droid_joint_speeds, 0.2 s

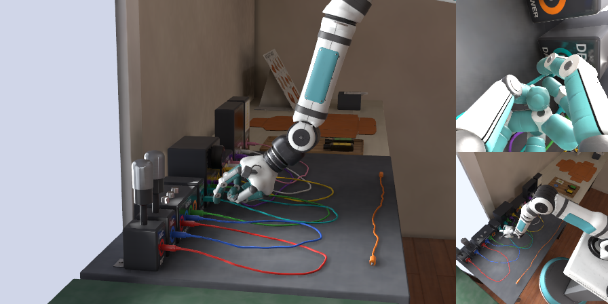R joints -13 67 97 17 -32 66, 725 111 33, 74 0 -68, 21 -95 23, 23, tips 0 17 120, 22 -7 148, 13 16 147, 16 -14 98, 23 8 76. Torso joints 813. Base. Camera 407 1730 519, 18 -96 -21, -98 -19 0

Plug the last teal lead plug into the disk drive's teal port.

[-0.01, 0.00, 0.02, 0.03, -0.08, -0.04, 0.78, 0.000, 0.000, 0.000, 0.000, 0.000, 0.000, 0.000, 0.000, 0.000, 0.000, 0.000, 0.000, 0.000, 0.000, 0.000, 0.000, 0.000, 0.000, 0.00]
